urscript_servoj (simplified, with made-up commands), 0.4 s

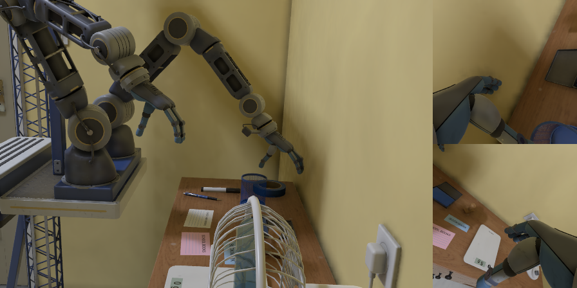R joints -18 -28 -59 130 -13 32 -21, 436 -389 1116, 0 0 -100, 96 -28 0, 81, tips 13 -10 103, 18 89 104, 3 90 105, -11 90 102. L joints -9 35 7 104 1 4 -7, 755 -30 934, 0 0 -100, -94 34 0, 81, tips 13 20 98, 18 -99 98, 3 -100 99, -11 -100 96. Torso joints 528. Camera 575 -1346 1350, -1 97 -25, 100 2 4
right: servoj([-0.3117, -0.4877, -1.0375, 2.2632, -0.2207, 0.5574, -0.3613])
right: rq_move(0)
right: set_thumb([0.013, -0.010, 0.103])
right: set_index([0.018, 0.089, 0.104])
right: set_middle([0.003, 0.090, 0.105])
right: set_ring([-0.011, 0.090, 0.102])
left: servoj([-0.1636, 0.6170, 0.1148, 1.8185, 0.0155, 0.0691, -0.1295])
left: rq_move(0)
left: set_thumb([0.013, 0.020, 0.098])
left: set_index([0.018, -0.099, 0.098])
left: set_middle([0.003, -0.100, 0.099])
left: set_ring([-0.011, -0.100, 0.096])
set_torso([0.528])

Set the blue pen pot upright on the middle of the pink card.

right: servoj([-0.3094, -0.4893, -1.0353, 2.2627, -0.2213, 0.5594, -0.3609])
left: servoj([-0.1599, 0.5948, 0.1183, 1.8633, 0.0159, 0.0466, -0.1292])
left: set_thumb([0.013, 0.021, 0.098])
left: set_middle([0.003, -0.099, 0.099])
